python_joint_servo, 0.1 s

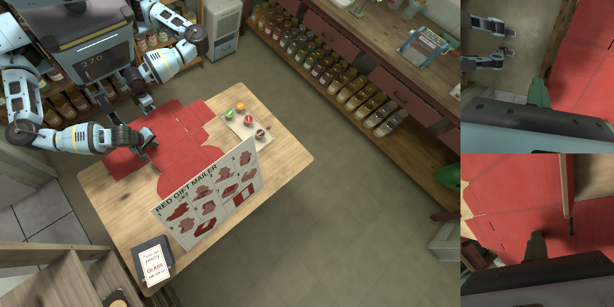R joints 102 29 -82 86 -85 68 -127, 551 -48 16, -1 48 -88, 0 -88 -48, 0. L joints 118 19 -101 118 -93 80 10, 362 28 9, 0 0 -100, 100 0 0, 0. Torso joints 414. Base. Camera 1050 -153 950, -24 33 -91, 65 75 10
right.servo_j([1.787, 0.503, -1.424, 1.507, -1.484, 1.185, -2.209])
right.gripper.move(0.000)
left.servo_j([2.056, 0.325, -1.763, 2.068, -1.629, 1.399, 0.177])
left.gripper.move(0.000)
torso.move(0.414)
base.move(0.000, 0.000, 0.000)

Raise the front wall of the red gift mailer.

right.servo_j([1.779, 0.496, -1.432, 1.496, -1.491, 1.181, -2.212])
left.servo_j([2.057, 0.326, -1.761, 2.062, -1.627, 1.399, 0.170])
